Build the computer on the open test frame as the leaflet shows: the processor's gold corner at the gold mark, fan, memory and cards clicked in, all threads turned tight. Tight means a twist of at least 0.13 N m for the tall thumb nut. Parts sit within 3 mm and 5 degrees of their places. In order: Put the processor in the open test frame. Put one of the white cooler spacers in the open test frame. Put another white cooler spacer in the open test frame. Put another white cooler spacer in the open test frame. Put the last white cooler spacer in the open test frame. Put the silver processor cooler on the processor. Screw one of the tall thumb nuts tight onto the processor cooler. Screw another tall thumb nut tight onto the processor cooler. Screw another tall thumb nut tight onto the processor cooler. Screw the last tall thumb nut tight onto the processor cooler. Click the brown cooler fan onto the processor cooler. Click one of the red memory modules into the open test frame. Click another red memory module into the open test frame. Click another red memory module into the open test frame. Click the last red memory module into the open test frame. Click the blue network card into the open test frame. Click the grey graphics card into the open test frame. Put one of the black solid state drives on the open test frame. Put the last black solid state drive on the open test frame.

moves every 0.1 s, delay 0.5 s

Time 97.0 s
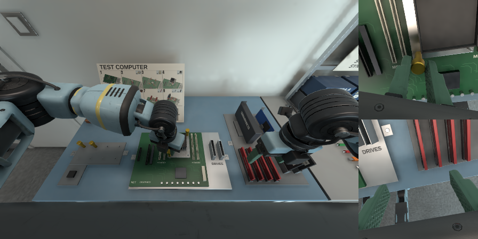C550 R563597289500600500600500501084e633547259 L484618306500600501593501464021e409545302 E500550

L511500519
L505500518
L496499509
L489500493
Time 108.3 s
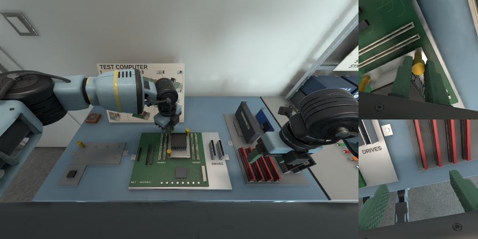C550 R563596289500600500600500501084e633547259 L483617332500600500570500571018e414545303 E500550

L502502491500500500504e500496500
L506501494
L508499501
L500499512
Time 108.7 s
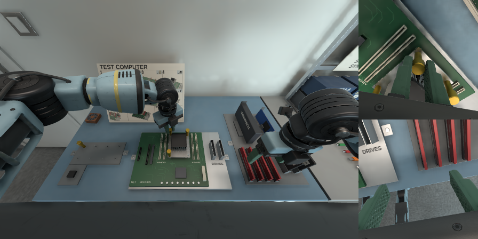C550 R563596289500600500600500501084e633547259 L483617332500600500582500557018e414545303 E500550

L491499520
L488499515
L491499501
L500500487
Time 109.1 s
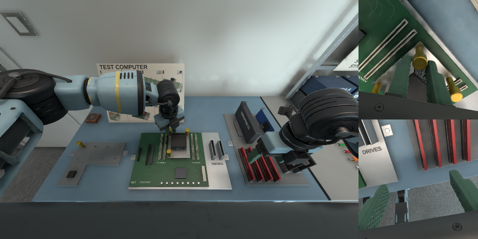C550 R563596289500600500600500501084e633547259 L485618330500600500582500557022e414544303 E500550

L510500480
L513500485
L510500499
L500500513
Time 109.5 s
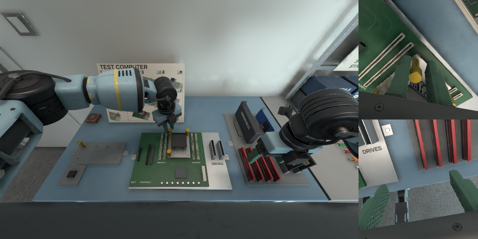C550 R563596289500600500600500501084e633547259 L481618334500600500582500557022e414545303 E500550

L491500520
L488499515
L490499502
L500500487
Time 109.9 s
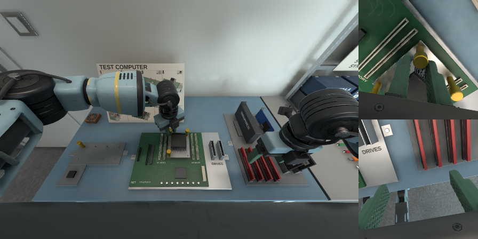C550 R563596289500600500600500501084e633547259 L485618329500600500582500557022e414544303 E500550

L510500480
L513500485
L510500499
L500500513
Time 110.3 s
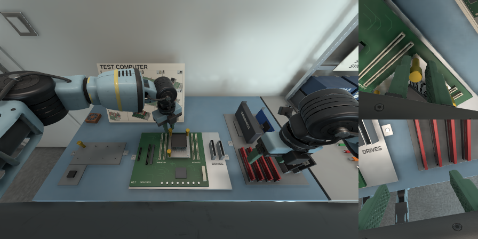C550 R563596289500600500600500501084e633547259 L481618334500600500582500557022e414545303 E500550

L491500520
L487500515
L490500502
L500500487
